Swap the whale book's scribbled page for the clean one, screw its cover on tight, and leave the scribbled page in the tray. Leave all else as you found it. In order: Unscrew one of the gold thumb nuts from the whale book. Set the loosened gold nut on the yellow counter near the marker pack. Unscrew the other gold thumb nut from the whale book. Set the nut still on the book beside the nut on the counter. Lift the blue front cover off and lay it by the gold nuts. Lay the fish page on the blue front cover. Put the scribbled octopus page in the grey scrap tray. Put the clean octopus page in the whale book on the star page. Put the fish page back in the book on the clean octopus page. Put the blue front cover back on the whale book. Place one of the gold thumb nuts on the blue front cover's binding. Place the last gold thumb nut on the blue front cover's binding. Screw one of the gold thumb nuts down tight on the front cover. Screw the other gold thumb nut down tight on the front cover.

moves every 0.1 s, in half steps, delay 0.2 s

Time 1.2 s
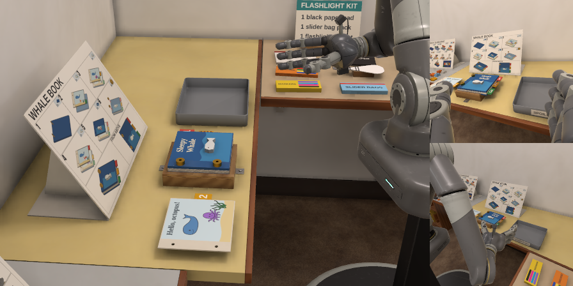C531 R557650608405509469471519594152t500408676i530590678m500590678r470590678e607558582

hold
R500496500
R500484500e500484500
R500470500e499470502
R500458500e501460498
R500450500e501454492
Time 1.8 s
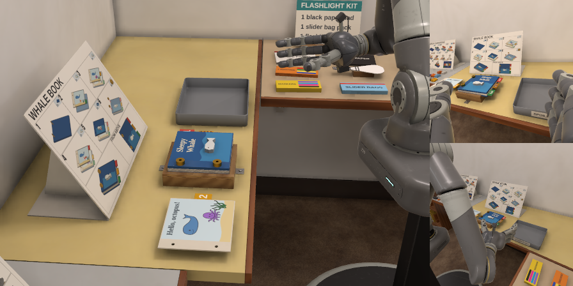C531 R557647608405509469471519594152t500408676i530590678m500590678r470590678e607557582

R500454500e500456496
R500460500e499460502
R500460500e499460502
R501458498e501458498
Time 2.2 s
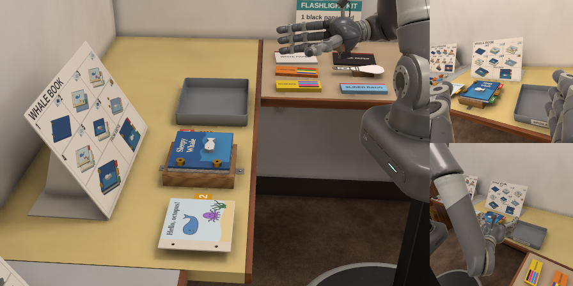C531 R557637608405509469471519594152t500408676i530590678m500590678r470590678e607547581

R501460498e500460500
R500462500e501462503
R499462502e501462503
R500462500e499462502
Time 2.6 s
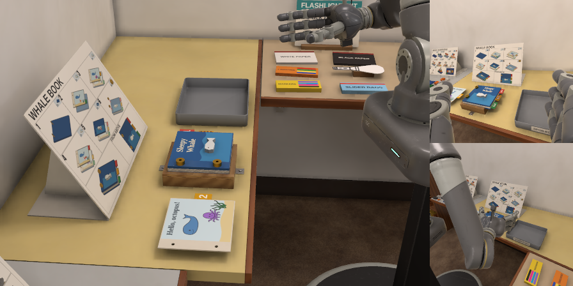C531 R557628608405509469471519594152t500408676i530590678m500590678r470590678e607538581

R500468500e499464506
R500480500e500474509
hold
hold
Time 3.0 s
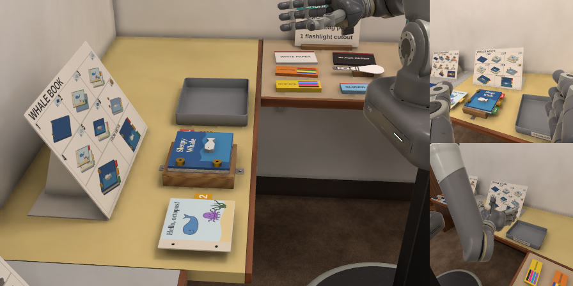C531 R557620609405509469471519594152t500408676i530590678m500590678r470590678e607529582

hold
hold
hold
R451518476507488490500t500506500i500494500m500494500r500494500
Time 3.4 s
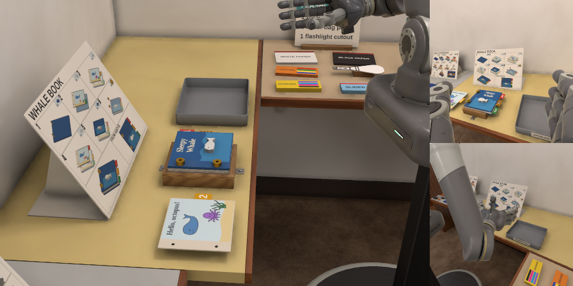C531 R557620609405509469471519594152t500408676i530590678m500590678r470590678e607528582

R405538453515476480500t500512500i500488500m500488500r500488500
R384546440517470477500i500489500m500489500r500489500
R393544440519472478500t500509499i500490499m500490499r500490499
R401542432520472478500t500507499i500497499m500497499r500497499
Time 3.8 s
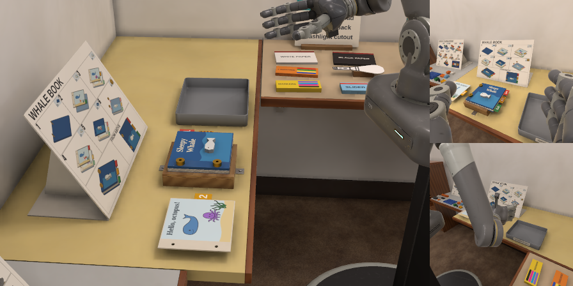C531 R544626602411520459461515591141t500416677i530581679m500581679r470581679e599528580

R402542424521472481500t500507500i500496500m500496500r500496500
R407544419521474481500t500499500
R413542415523476484500t500505502i500493501m500493501r500493501
R418540409524474486500t500502500i500497500m500497500r500497500
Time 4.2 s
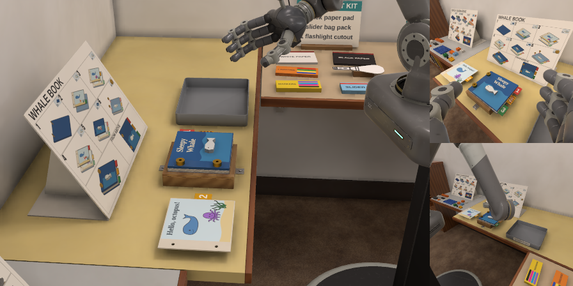C531 R519638583429542444441509581126t500424676i530574678m500574678r470574678e579526568

R425540403524474486500t500505500i500498500m500498500r500498500
R428540400525476487500t500513501i500494501m500494501r500494501
R437538404525478489500t500499500i500499500m500499500r500499500
R462522442516486494500t500497499i500502500m500502500r500502500
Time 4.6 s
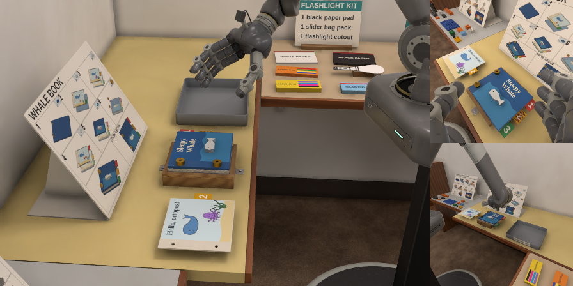C531 R504646564444557440428503570120t500427677i530570678m500570678r470570678e571525559

R488506484i500504499m500504499r500504499
hold
R504498502
hold
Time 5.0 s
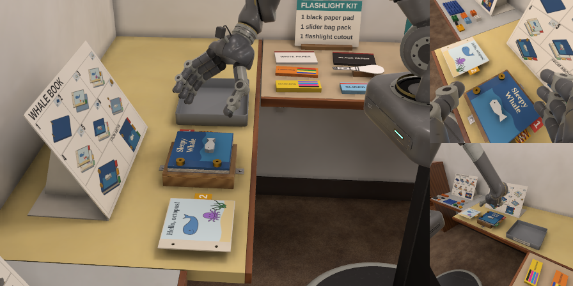C531 R497651554452564441423500563121t500427676i530571678m500571678r470571678e565525551

R501500498
R499500497 B500500499
R499500497500498500500 B500500497
B500500496
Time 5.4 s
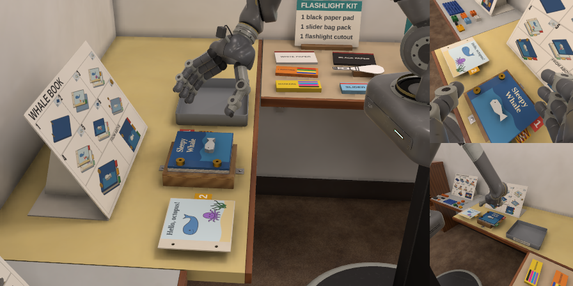C531 R497651554451564441423500564122t500426676i530572678m500572678r470572678e566524551

R501498498 B500500496
R498498495 B500500495
R497500492500498500500 B500500494
R498500490 B500500493
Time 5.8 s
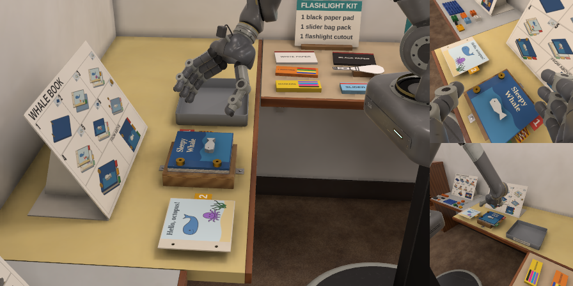C531 R498650555451564441423500564122t500426676i530572678m500572678r470572678e566524551

R498500490500498500500 B500500492
R497500488500498500500 B500500492
R498500486500496500500 B500500491
R497500483500496500500 B500500490
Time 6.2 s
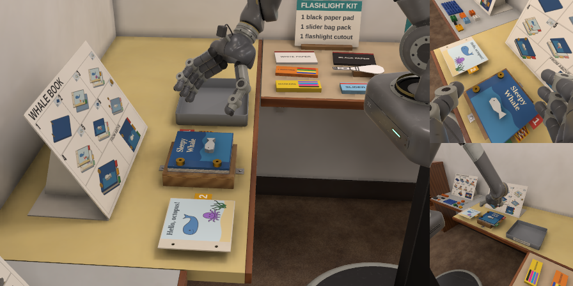C531 R498650555451564442423500564122t500426676i530572678m500572678r470572678e566524552

R496500485500496500500 B500500489
R497500483500496500500 B500500488
R496500481500496500500 B500500487
R494498478500496500500 B500500487
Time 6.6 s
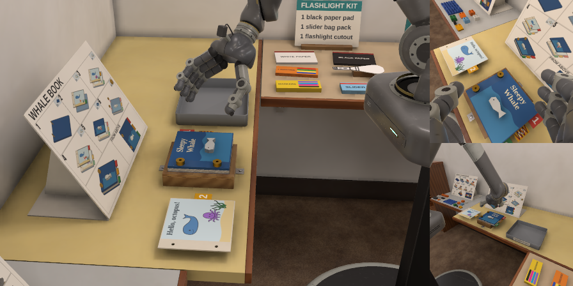C531 R498651556451564442423500564122t500426676i530572678m500572678r470572678e566524553

R493498475500494500500 B500500486
R493500475500494500500 B500500486
R493500475500494500500 B500500485
R494500473500494500500 B500500484
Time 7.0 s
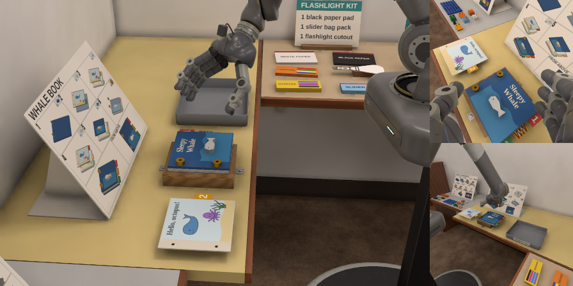C531 R498650556450565442424500565122t500426676i530572678m500572678r470572678e567524554

R494500473500494500500 B500500483
R493500471498494499500 B500500483
R492500468498494499500 B500500482
R492500468500494500500 B500500481
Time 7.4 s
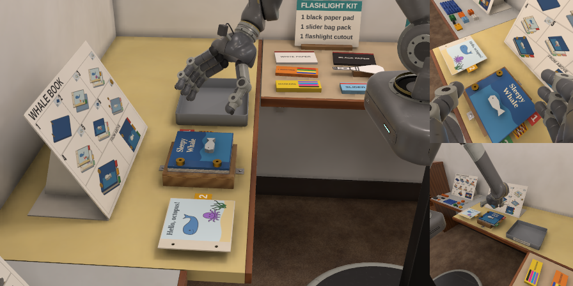C531 R498650557450564442424500565122t500426676i530572678m500572678r470572678e568524555

R492500468502492501500 B500500481
R491500465500492500500 B500500480
R489500465500492500500 B500500479
R491500465500492500500 B500500479
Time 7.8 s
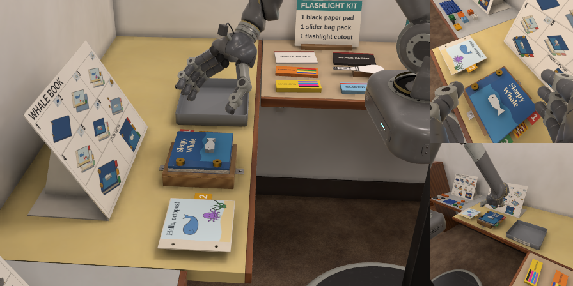C531 R498651557450565442424500565122t500426676i530572678m500572678r470572678e568523556

R492498464500492500500 B500500479
R491498461500492500500 B500500479
R489500460500492500500 B500500478
R489500460499492502500 B500500478
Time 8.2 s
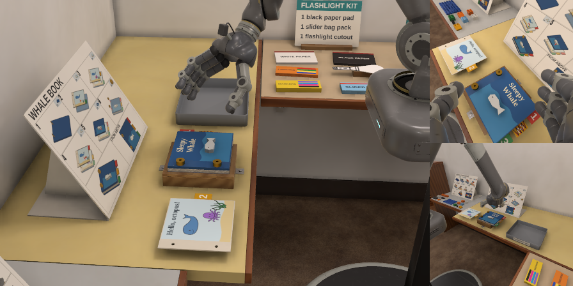C531 R498650558450565442424500566122t500426676i530572678m500572678r470572678e570523558

R489500460499490502500 B500500477
R489500460500490500500 B500500477
R489500460500492500500 B500500476
R490500458500492500500e488498482 B500500476
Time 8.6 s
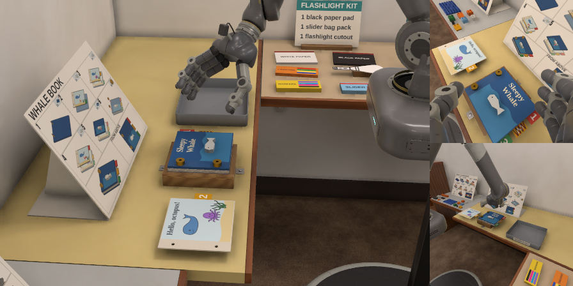C531 R498651558450564442424500565122t500426676i530572678m500572678r470572678e570523559

R491498457500490500500 B500500476
R489500456500490500500 B500500476
R489500456500490500500 B500500476
R489500456498490499500 B500500476
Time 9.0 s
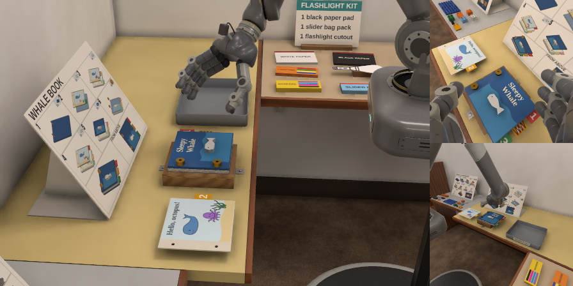C531 R498651558449564443425500566122t500426676i530572678m500572678r470572678e571523561

R489500456500490500500 B500500476
R488500458500490500500 B500500475
R489498456500490500500 B500500475
R489500456500490500500 B500500476
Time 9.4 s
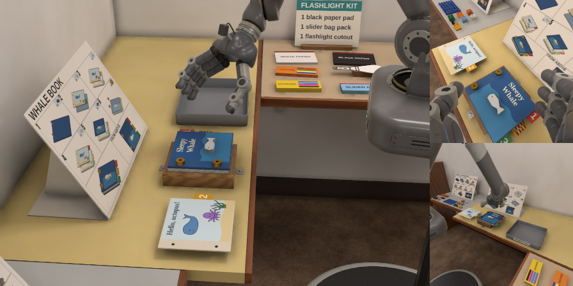C531 R498651558450564442425500566122t500426676i530572678m500572678r470572678e572522563

R487500455500490500500 B500500476
R487500455500490500500 B500500475
R489498456500490500500 B500500475
R489498456500490500500 B500500476
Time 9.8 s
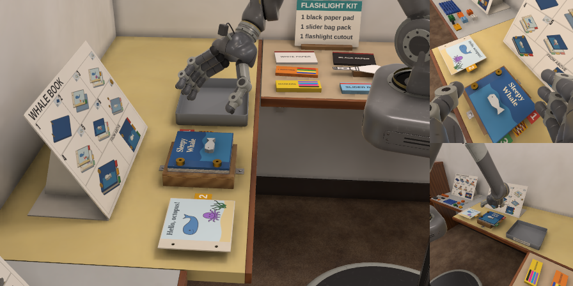C531 R498651558450564442425500566122t500426676i530572678m500572678r470572678e573522564

R489500456500490500500 B500500476
R490500454500490500500 B500500476
R489500456500492500500 B500500477
R488500458500490500500 B500500477
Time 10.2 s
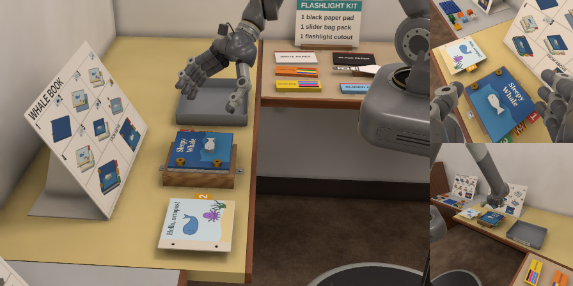C531 R498651558450564442424500565122t500426676i530572678m500572678r470572678e574522565

R488500458500490500500 B500500477
R490500458500492500500 B500500477
R490500458500492500500 B500500478
R490498458500490500500 B500500478
